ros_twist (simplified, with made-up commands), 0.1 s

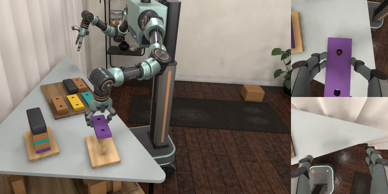R 469 -337 968, 34 0 -94, 1 -100 0, 126, tips 0 -75 146, 12 74 147, -12 74 147. L 406 646 943, 4 -28 -96, -100 -9 -2, 51, tips 0 33 145, 12 -35 147, -12 -35 146. Base. Camera 471 1516 1546, -25 -84 -48, -96 26 5

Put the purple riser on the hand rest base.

right_twist: {linear: {x: 0.000, y: 0.000, z: 0.000}, angular: {x: 0.00, y: 0.00, z: 0.00}}
right_gripper: {position: 0.126}
right_thumb: {thumb_x: 0.000, thumb_y: 0.000, thumb_z: 0.000}
right_index: {index_x: 0.000, index_y: 0.000, index_z: 0.000}
right_middle: {middle_x: 0.000, middle_y: 0.000, middle_z: 0.000}
left_twist: {linear: {x: 0.000, y: -0.001, z: -0.120}, angular: {x: 0.00, y: 0.00, z: 0.00}}
left_gripper: {position: 0.037}
left_thumb: {thumb_x: 0.000, thumb_y: 0.000, thumb_z: 0.000}
left_index: {index_x: 0.000, index_y: 0.000, index_z: 0.000}
left_middle: {middle_x: 0.000, middle_y: 0.000, middle_z: 0.000}
cmd_vel: {linear: {x: 0.000, y: 0.000}, angular: {z: 0.00}}
